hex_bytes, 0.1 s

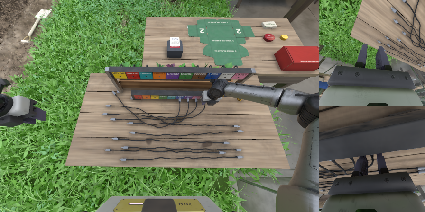R 299 674 290, 0 100 0, 100 0 -1, 25. L -451 405 114, 0 100 0, 94 0 34, 25. Base. Head 0 69. Camera 738, 0 93 36, 100 0 0

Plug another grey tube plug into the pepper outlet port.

71A82877080180284FBB3800800800800800800BBB800800800800800
